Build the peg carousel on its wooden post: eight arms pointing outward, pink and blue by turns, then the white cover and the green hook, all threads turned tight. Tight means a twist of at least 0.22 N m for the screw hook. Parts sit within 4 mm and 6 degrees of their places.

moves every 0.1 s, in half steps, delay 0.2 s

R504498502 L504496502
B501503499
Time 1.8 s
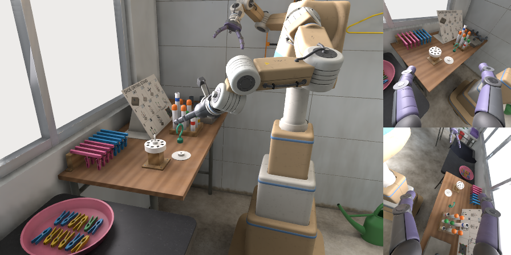C522 R545534618473558423407463505126t500426646i500574647e607516697 L504575472467544583585475547126t500575646i500426647e580532429

B502511498
B504522495
B507534493
B509544491
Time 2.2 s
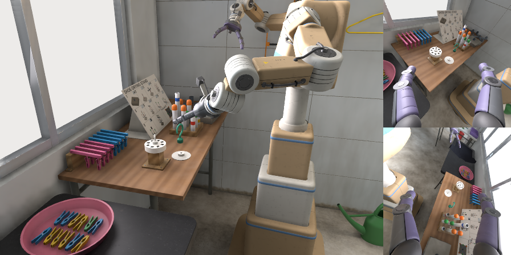C522 R544534617473557423407463505126t500426646i500574647e606516696 L503575471468544583585475546126t500575646i500426647e578532428

B510552489
B512559487
B513562487
B513565487
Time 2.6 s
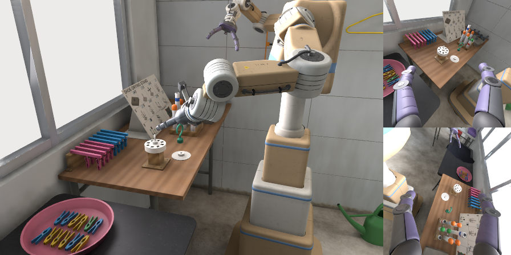C522 R535534601471558424407463508126t500426646i500574647e600516680 L489575456470544585586475544126t500575646i500426647e565532413

B513567486
B513565486
B512560487
B511556488
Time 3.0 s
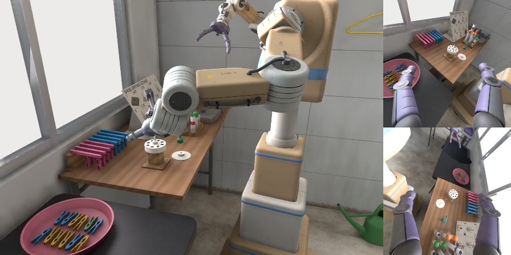C522 R522534580468558425408463512126t500426646i500574647e591516657 L471575437474544586588475540126t500575646i500426647e545532392

B510548490
B508539492
B506529494
B503517496
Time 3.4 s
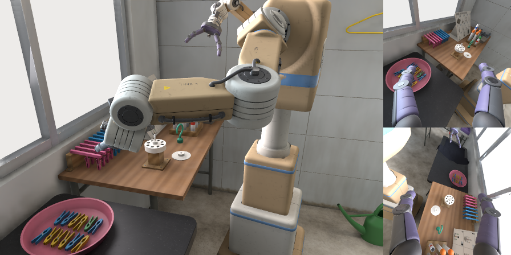C522 R511534563465558426408463514126t500426646i500574647e582517638 L455575422476544587589475537126t500575646i500426647e528532374

hold
hold
hold
hold
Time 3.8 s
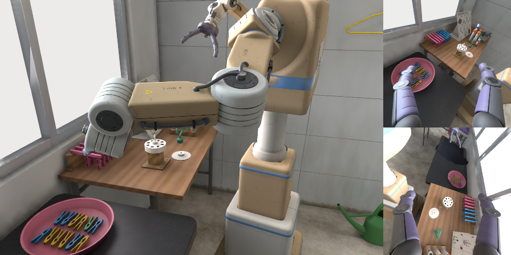C522 R508534559465558426408463515126t500426646i500574647e580517631 L451575419477544587590475536126t500575646i500426647e521532368

hold
R498518499499508497500t500508500i500492500 L499514508497504503500t500492500i500508500
R498544504496518494500t500512500i500488500 L499532523491508507500t500488500i500512500
R498576506493530491500t500511500i500489500 L496556540482512512500t500489500i500511500
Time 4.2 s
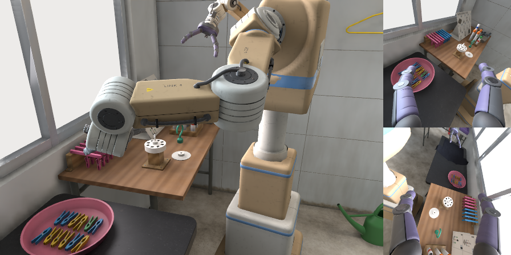C522 R508535559464558426408464516126t500426646i500573647e579516631 L450576419477544587590475536126t500574646i500426647e521532368

R494600504490540487500t500508499i500490499 L493576551475518518500t500491500i500511500
R493616501489546485500t500506500i500489500 L492590560469524522500t500494500i500511500
R491618501491546485500t500505500i500489500 L492592560466528523500t500495500i500511500
R494614499490544487500t500506500i500488500 L491588557465530526500t500495500i500511500
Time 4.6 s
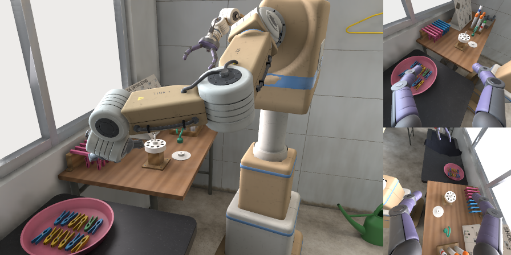C522 R506553560453557433412473539101t500440646i500558647e585525631 L449590428482554582595489528102t500560646i500441647e516533369

R494608499490542487500t500507500i500489500 L492584555461534531500t500493500i500511500e447532538
R494606499492542488500t500508500i500489500 L490576554457540534500t500492500i500511500e453550549
R491618501491548485500t500508500i500490500 L483574554449550539500t500492500i500511500
R489628500489550485500t500508500i500495500e515576459 L471566546442556545500t500492500i500512500
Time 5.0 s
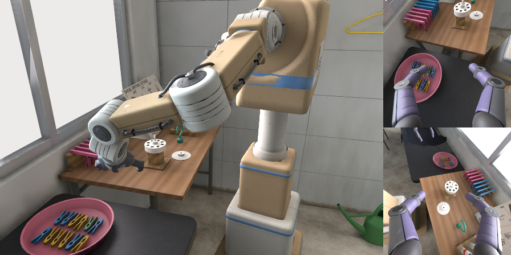C522 R503577560440559446426485566080t500448646i500545647e591539628 L447609440488571569599512504081t500552646i500455647e505535375

R487636499491548485500t500508500i500496500e512578451 L461550531438558548500t500492500i500512500
R488634497494540489500t500508500 L452530510438556548500t500492500i500512500
R488632493497524492500t500499500i500496500 L444510489436554547500t500491500i500513500
R486630492499512497500t500509499i500482497 L433492473434552548500t500489500i500512500
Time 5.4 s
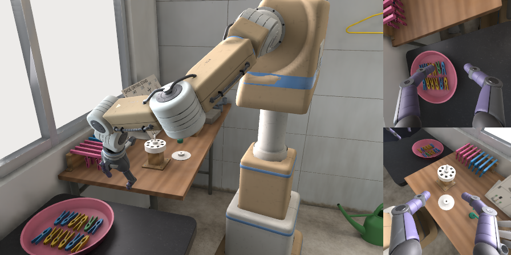C522 R500604560431563464452498587063t500458646i500537647e594554620 L439623447484590541583535456057t500542646i500468647e494544388

R483622493t500502500i500497500 L425472457432548547500t500488500i500506500
R485604494t500503500i500504500 L423458447434542543500t500487500i500505500
R489574495e476524466 L426450444440534539500t500490499i500502499
R493546495 L440448448449526533500t500490497i500518494
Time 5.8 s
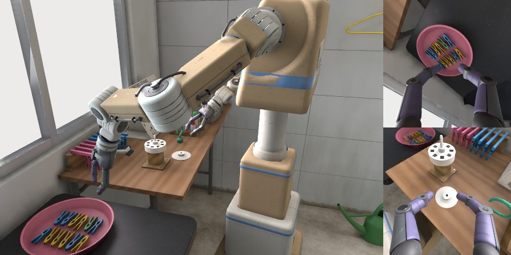C522 R496632559430565468459500591048t500464646i500528646e594567608 L424621440461592506546525415032t500529647i500480647e487544396

R496520498 L459458459462518523500t500495500i500501500
R501506498 L474470474476510516500t500490497i500514495
L490484487490504509500t500500501i500493502
R504498502
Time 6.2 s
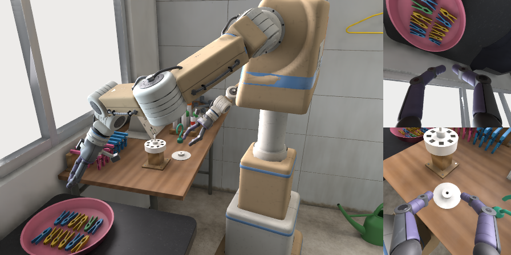C522 R495641558430564469459500591056t500463646i500536646e591571602 L411612430443581486527502404012t500518645i500489645e485540396

hold
hold
hold
hold
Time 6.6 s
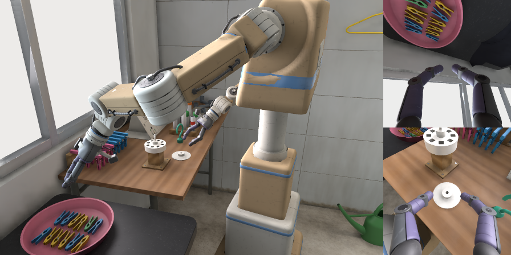C522 R495641558430564469459500591056t500463646i500536646e591571602 L410611428441579484526500403017t500518646i500484646e485540395

R504496502 L504494502
R504494502 L506492502
hold
L504496502
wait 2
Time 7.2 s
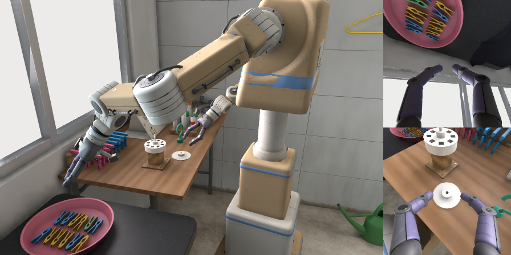C522 R495640558430564469459500591056t500463646i500536646e591571602 L410611429441579484526500403018t500518646i500483646e485540395

R494510498t500505500i500495500
R485526494
R476536490t500502500i500498500
R474540489t500507499i500490499
R478542491t500504499i500495499
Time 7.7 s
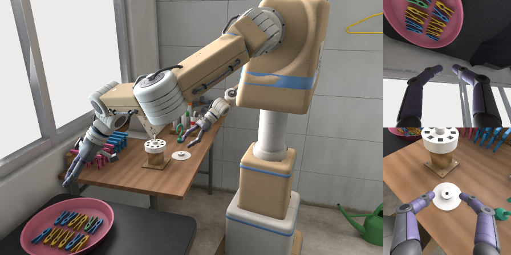C522 R493644557430564469459500591048t500467646i500532646e589572600 L410611429441579484526500403018t500518646i500483646e485540395

R485538494t500501500i500501500
R494530498t500497501i500504501
R500522500
R502512501t500499500
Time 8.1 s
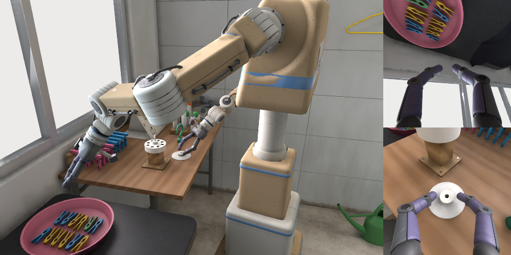C522 R488653555430564468459500591042t500470646i500529646e582575592 L410611429441579484526500403018t500518646i500483646e485540395

hold
hold
R504502502499500497500t500505500i500495500
hold
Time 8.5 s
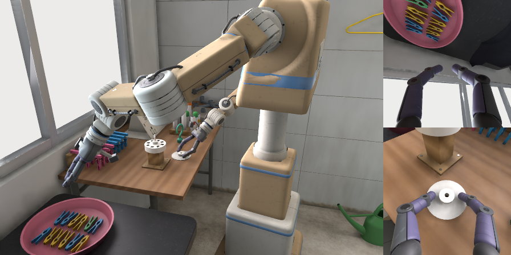C522 R488655555430564469459500591045t500468646i500531647e580575590 L410611429441579484526500403018t500518646i500483646e485540395

Rt500505500
Rt500505500i500495500
Rt500505500i500495500
Rt500505500i500494500
Rt500506500
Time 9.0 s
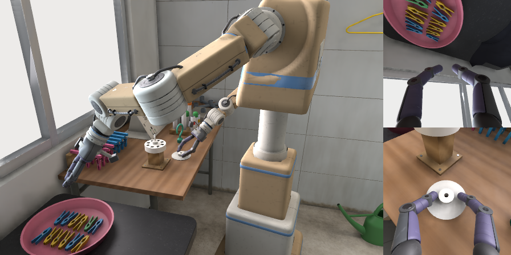C522 R487655556430564468459500591039t500473646i500529647e580575590 L410611429441579484526500403018t500518646i500483646e485540395

Rt500506500i500494500
Rt500501499i500494499
Ri500493499
hold
hold
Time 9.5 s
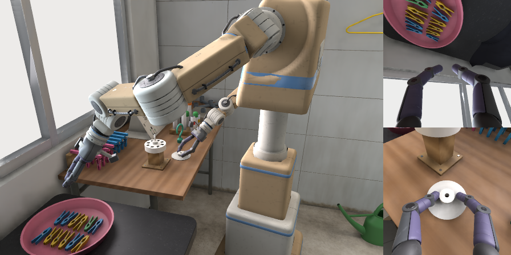C522 R487655555430564468459500591032t500476647i500526647e580575590 L410611429441579484526500403018t500518646i500483646e485540395

Rt500501500i500494500
hold
Rt500506498i500492497
Rt500512496i500485494
R506502501t500517494i500479491
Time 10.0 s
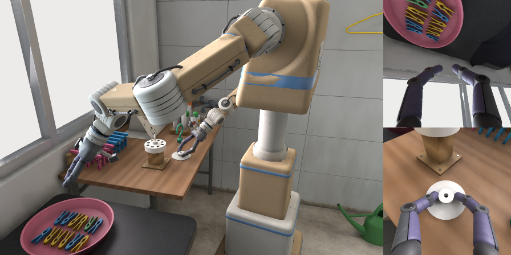C522 R487655556430564469459500591030t500475646i500521647e580575590 L410611429441579484526500403018t500518646i500483646e485540395

Rt500515495
Rt500515495
hold
hold
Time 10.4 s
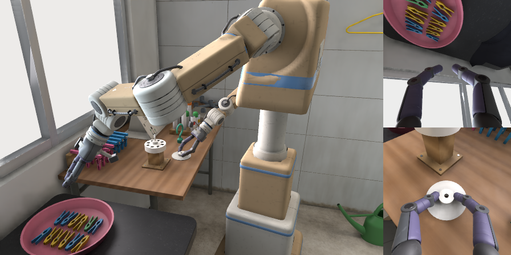C522 R487655555430564468459500591026t500477645i500520646e580575590 L410611429441579484526500403018t500518646i500483646e485540395

R506480502
R507454503
R513420506t500512496i500482494e528480551
R525398508t500507498i500489497e535472565
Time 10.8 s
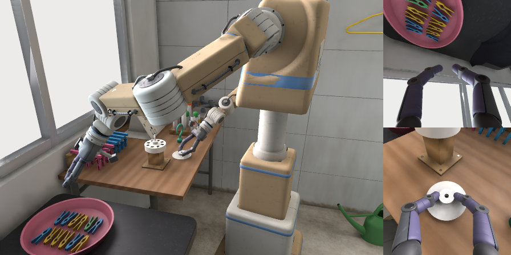C522 R488653556430565469459500591026t500478645i500520646e581575591 L410611429441579484526500403018t500518646i500483646e485540395

R534384512t500509498i500487496e543466568
R541382515t500510497i500484494e544462565
R548382516t500512496i500482493e541456561
R553388514t500513495i500479492e538452558
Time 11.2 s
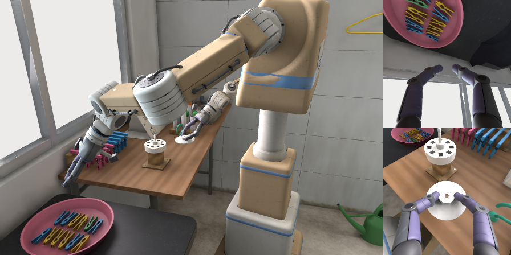C522 R493632558431565469459500591026t500478646i500520646e589570603 L410611429441579484526500403018t500518646i500483646e485540395

R561392511t500514495i500478492e538450553
R565406506t500514495i500478491e538452544
R556430500500500500500e530462532
R542454498e521472522
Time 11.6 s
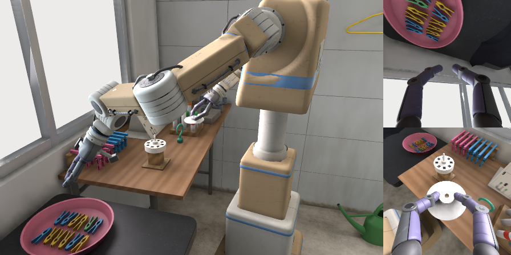C522 R504609560430565469459500591025t500478645i500520646e598560616 L410611429441579484526500403018t500518646i500483646e485540395

R522478499
hold
R503498499
hold
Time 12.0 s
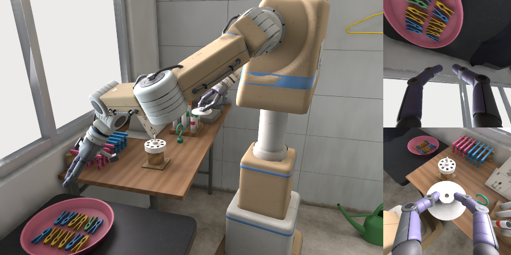C522 R511601560430565469459500591025t500478645i500520646e603554621 L410611429441579484526500403018t500518646i500483646e485540395

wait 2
B502498497
B507492487
B514483472
B521474458
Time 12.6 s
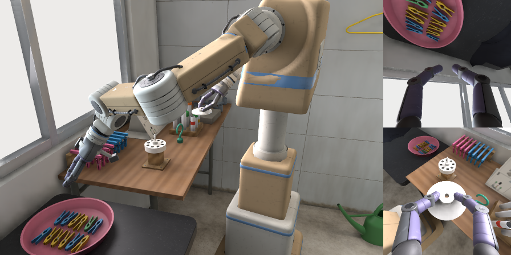C522 R512601560430565469460500591025t500478645i500520646e603554621 L410611429441579485526500403018t500518646i500483646e485540396

Rt500512496i500481493 B527466446
Rt500507498i500488496 B532460435
Rt500505499i500490497 B534456429
B535453427
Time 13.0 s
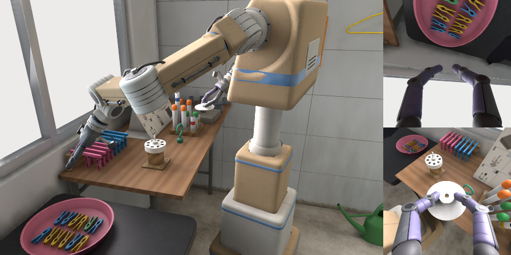C522 R516601580427565477470500595025t500478645i500520646e615554630 L401611461439579492514500401018t500518646i500483646e471540420

Rt500506498 B536452426
Rt500507498 B536454427
B532459434
B528464441
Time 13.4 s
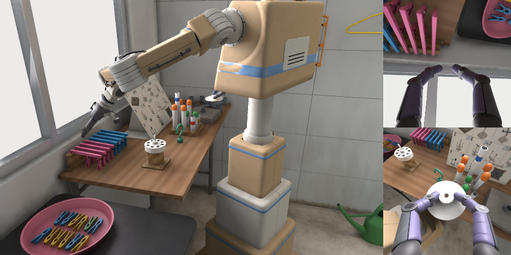C522 R532601615424565493491500600027t500477646i500520646e639554642 L393611524439579505493500400018t500518646i500483646e454540468

B523471453
B517480467
B509489482
hold
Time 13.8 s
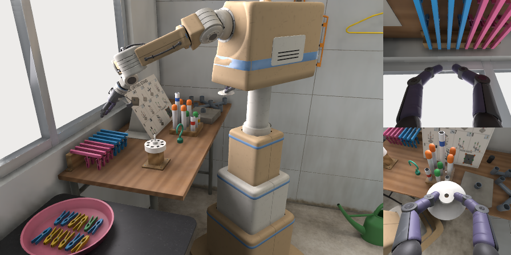C522 R550601640424565506508500600026t500477646i500520646e659554648 L398610574440579515476500403018t500518646i500483646e447540508

hold
hold
hold
hold
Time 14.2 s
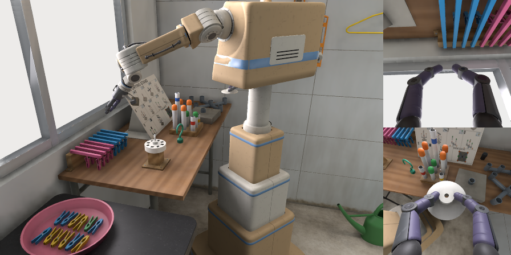C522 R553601643424565509512500599026t500477646i500520646e663554649 L399610582441579517473500404018t500518646i500483646e446539515

hold
hold
hold
hold
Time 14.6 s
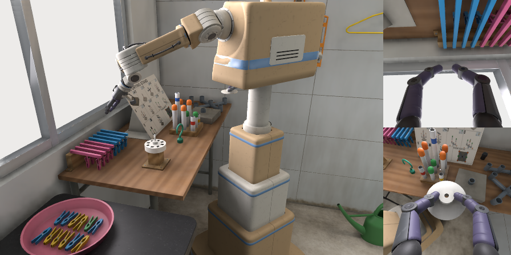C522 R553601644424565509512500599026t500477646i500520646e663554649 L399611583441579517473500404018t500518646i500483646e446540516

hold
L486502507
L470510515
L462534517
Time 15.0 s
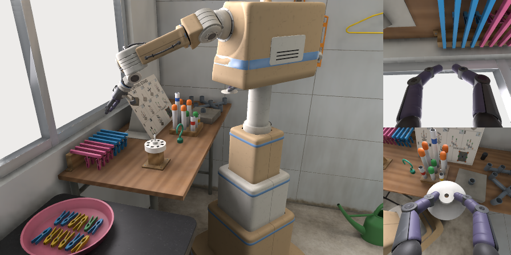C522 R553601644424565509512500599026t500477646i500520646e663554649 L399611582441579517473500404018t500518646i500483646e446540515

L466556514
L477554508
L493540501
L503522499
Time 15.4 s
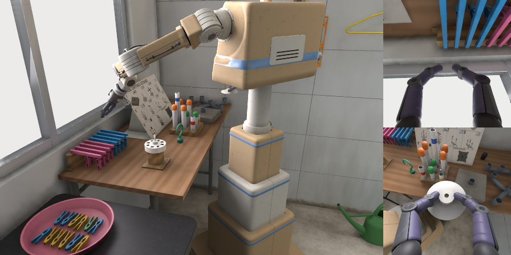C522 R553601644424565509512500599026t500477646i500520646e663554649 L391618586441579516473500404018t500518646i500483646e448543521

L503508497
hold
L503498499499500502500
hold
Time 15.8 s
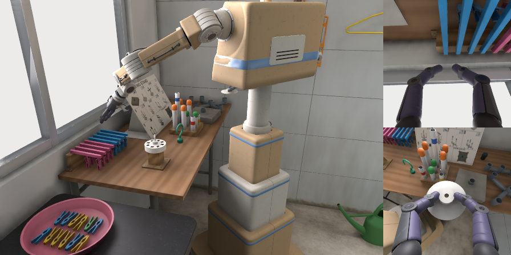C522 R553601644424565509512500599026t500477646i500520646e663554649 L390624586441579517473500404018t500518646i500483646e449545524

hold
L504516500
L506536502
L507548503500502500500
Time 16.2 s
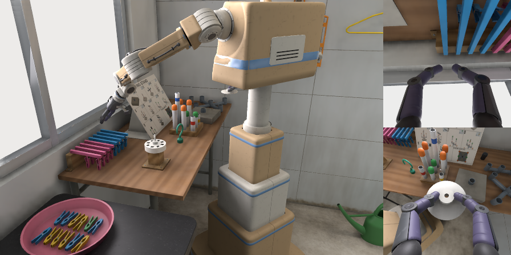C522 R553601644424565509512500599026t500477646i500520646e663554649 L390625586441579516473500404018t500518646i500483646e449546524

L506546502
L504538500
L504528500t500496500i500504500
L503512497
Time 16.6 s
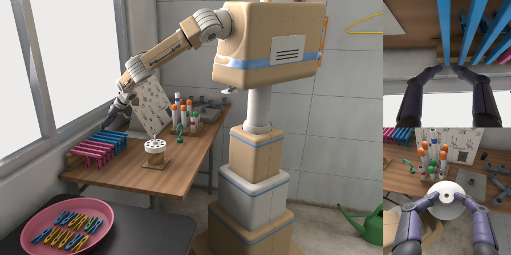C522 R553601644424565509512500599026t500477646i500520646e663554649 L391634587441579517472500404018t500518646i500483646e452550528

Lt500496500i500504500
L501496498t500496500i500504500
Lt500496500i500504500
Lt500495498i500508497
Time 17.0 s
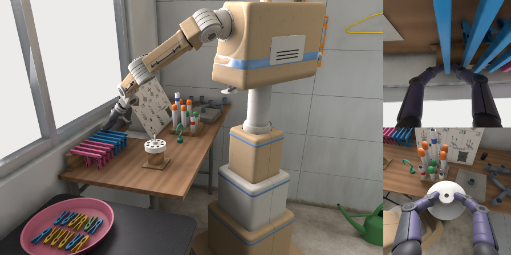C522 R553601644424565509512500599026t500477646i500520646e663554649 L391638587441579517472500404011t500514646i500487646e453552530

Lt500482491i500526486
Lt500471482i500540471
L503492499t500468479i500544466
L504476500
L505456498
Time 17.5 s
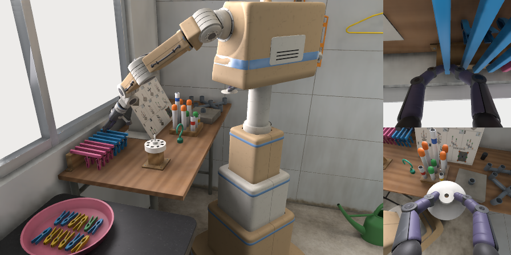C522 R553601644424565509512500599026t500477646i500520646e663554649 L391638587441579517472500404005t500511645i500489646e453552530

L505428498
L505406498t500470481
L507386494500502500500e473450467
L514376487501504498500
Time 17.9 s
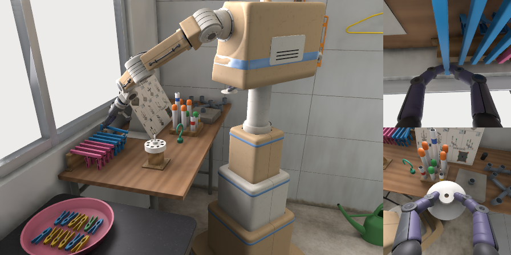C522 R553601644424565509512500599026t500477646i500520646e663554649 L391630587441579517472500404005t500510644i500489645e451548525

L536396467499512497500
L557424448499518497500
L578456429499524497500
L592482418497528497500
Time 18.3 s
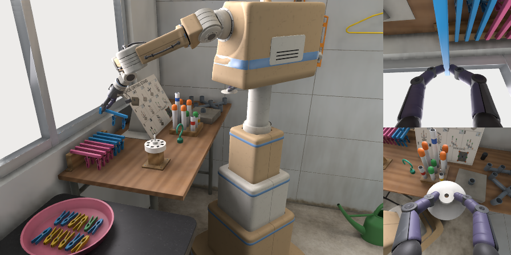C522 R553601644424565509512500599026t500477646i500520646e663554649 L395607584442579520468500405005t500510644i500489645e446538515

L601496413497532497500
L602500413498532495500
L604500414498532495500
L604500414498534495500
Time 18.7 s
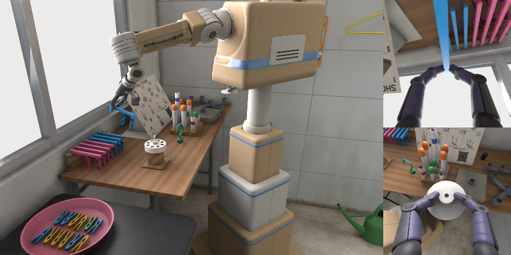C522 R553601643424565509512500599026t500477646i500520646e663554649 L413602568447580530450499413005t500510644i500489645e447525494

L605498412498534495500
L603496411497532497500e526428474
L601496413499532497500e524456480
L601498413499532497500
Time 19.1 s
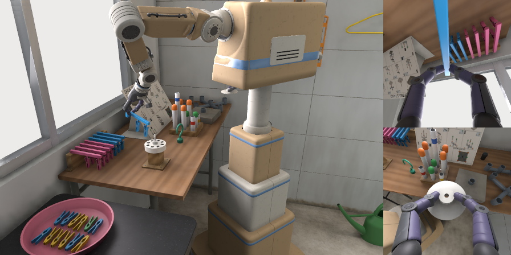C522 R553601643424565509512500599026t500477646i500520646e663554649 L435602550458582539431500428005t500510644i500489645e453504482

L593508414498530499500
L586524421498526499500
L569552440499518497500
L544572462502510496500
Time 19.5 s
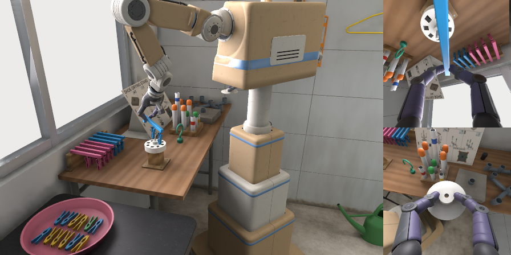C522 R553601643424565509512500599026t500477646i500520646e663554649 L455603533469583546417500444005t500510644i500489645e456497479

L524568480
L513548490501500498500
L506524496
L504508500498498499500
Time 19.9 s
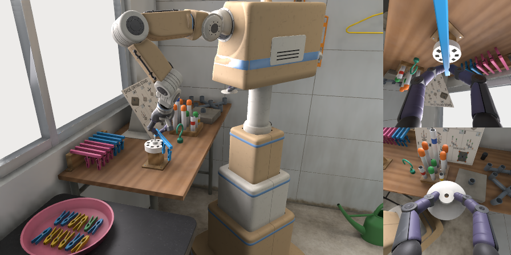C522 R553601644424565509512500599026t500477646i500520646e662554649 L465616524475583549412502452005t500510644i500489645e454513479

hold
L502498501
L501498498
hold
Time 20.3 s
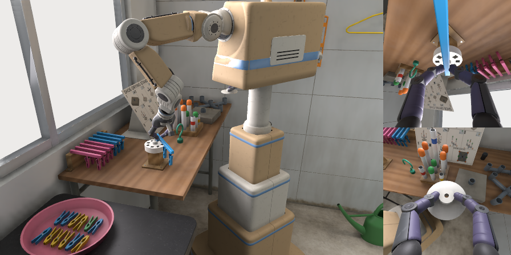C522 R553601644424565509512500599026t500477646i500520646e663554649 L466620524475584549413503451005t500510644i500489645e454517480

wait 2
L503498499498500499500
L503498499494502498500
L502500501492502494500
L502500501490502493500
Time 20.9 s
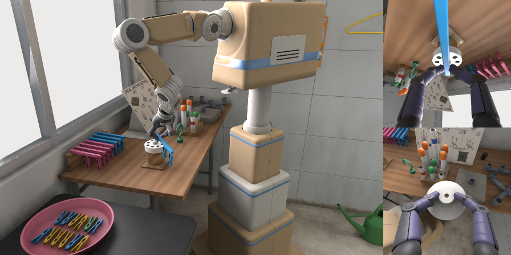C522 R553601643424565509512500599026t500477646i500520646e663554649 L466620523475584548413503451005t500510644i500489645e454516480

L503500499490502493500
L503500499492504494500
L501502498493502495500
Ri500491498 L503504499i500544465
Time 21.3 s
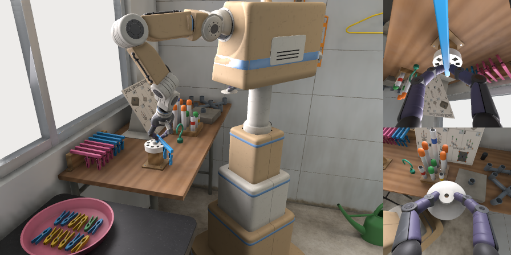C522 R553601644424565509512500599026t500477646i500520646e663554649 L466620524480588543412503452005t500510644i500489645e454512480

L503506499498500499500
L503508499
L503508499
L503506499
